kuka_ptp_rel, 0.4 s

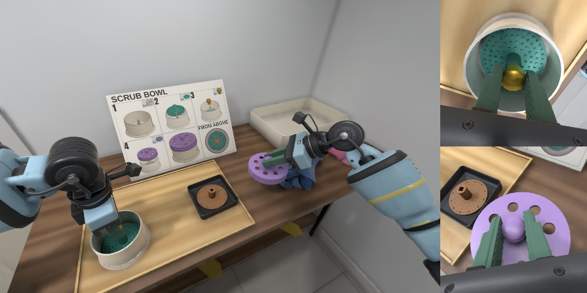R joints 74 35 -29 91 -100 73 -34, 625 -182 929, 36 70 -62, 89 -45 1, 24. L joints 106 49 -79 115 -97 94 6, 462 221 882, 0 0 -100, -86 -52 0, 25. Torso joints 386. Base. Camera 208 -7 1303, 80 -6 -60, -7 -100 0

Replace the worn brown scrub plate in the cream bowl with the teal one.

R: PTP_REL {A1 0.18, A2 -0.01, A3 0.01, A4 0.02, A5 0.01, A6 0.10, A7 0.09}
R: GRIP(1.0)
L: PTP_REL {A1 1.71, A2 0.13, A3 -1.87, A4 0.03, A5 0.45, A6 -0.85, A7 -47.51}
L: GRIP(0.3)
SET_torso({t1 -1.0})
